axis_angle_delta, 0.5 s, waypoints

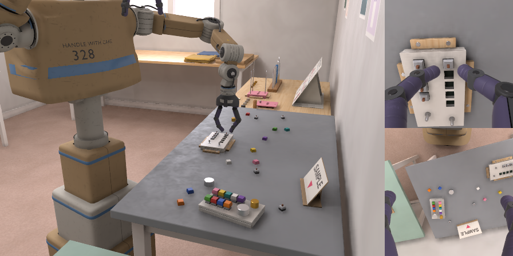R 283 28 1356, 0 0 -100, 0 100 0, 126, tips 0 -74 146, 0 74 147. L 353 405 889, 0 0 -100, 96 29 0, 21, tips 0 19 146, 0 -19 147. Base. Camera 1039 -750 1378, -56 75 -34, 80 60 -1

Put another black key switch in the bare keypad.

right position: 0.0 0.0 0.0; rotation: 0.68 -0.73 -0.04 0.1
left position: -0.1 6.5 3.2; rotation: 0.01 0.01 1.00 7.4; gripper: 2.4; thumb: 0.0 0.2 0.0; index: 0.0 -0.1 0.0
